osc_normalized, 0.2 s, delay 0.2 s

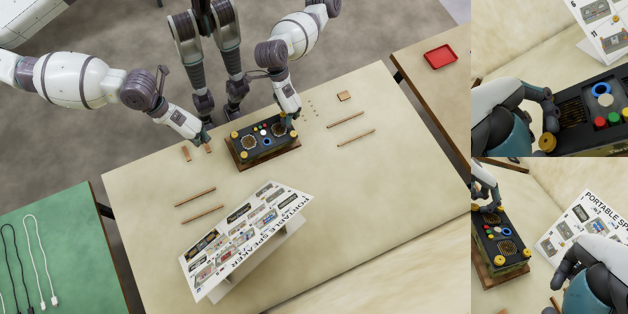R 438 -238 192, -1 0 -100, 83 55 0, 15, tips 24 34 133, 26 83 135, 9 55 92. L 453 102 75, 2 2 -100, -97 -25 -2, 4, tips 9 -41 133, 41 -74 135, 9 -55 90. Base. Camera 861 -262 1185, -29 12 -95, 41 91 -1

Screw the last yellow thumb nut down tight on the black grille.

[0.000, 0.000, 0.000, 0.000, 0.000, 0.000, 0.76, 0.000, 0.000, 0.000, 0.000, 0.000, 0.000, 0.000, 0.000, 0.000, 0.000, 0.000, 0.000, 0.000, 0.000, 0.000, 0.76, 0.056, 0.011, -0.003, -0.058, -0.011, -0.003, 0.000, 0.000, 0.000, 0.000, 0.000, 0.000]
